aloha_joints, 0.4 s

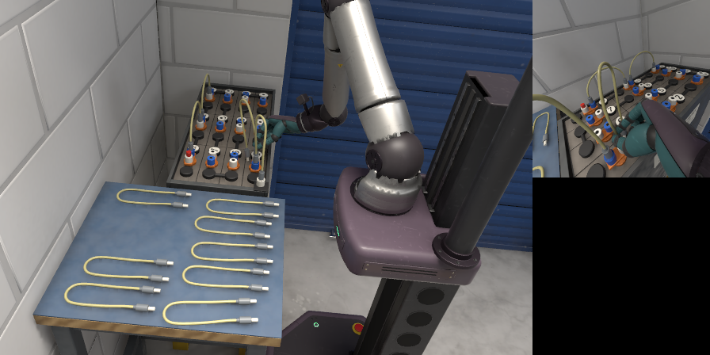R joints 60 47 -17 120 109 64 -98, 346 -321 75, 60 44 -67, 59 -80 1, 0, tips 17 37 124, 17 55 126, 6 43 73, -10 40 65, -22 39 58. Torso joints 718. Base. Camera 331 764 792, -1 -79 -61, -99 -5 9
[1.042, 0.816, -0.302, 2.099, 1.902, 1.116, -1.715, 0.00, 0.017, 0.037, 0.124, 0.017, 0.055, 0.126, 0.006, 0.043, 0.073, -0.010, 0.040, 0.065, -0.022, 0.039, 0.058, 0.718, 0.000, 0.000, 0.000]

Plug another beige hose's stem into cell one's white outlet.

[1.049, 0.874, -0.290, 2.090, 1.935, 1.126, -1.764, 0.00, 0.017, 0.059, 0.116, 0.020, 0.033, 0.116, 0.006, 0.043, 0.069, -0.010, 0.040, 0.060, -0.020, 0.040, 0.055, 0.717, 0.000, 0.000, 0.000]
